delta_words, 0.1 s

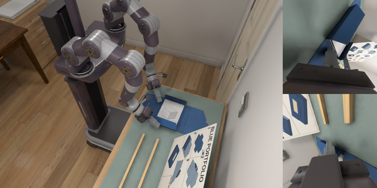R 63 966 547, 72 61 -33, -56 79 25, 0. L 85 985 727, 29 60 -74, 22 -80 -56, 0. Base. Camera 1012, -2 79 62, 100 2 0

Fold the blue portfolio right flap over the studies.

R right 8 down 2 away 18 tipaway 0 L down 4 near 1 tipaway 0 B500500500
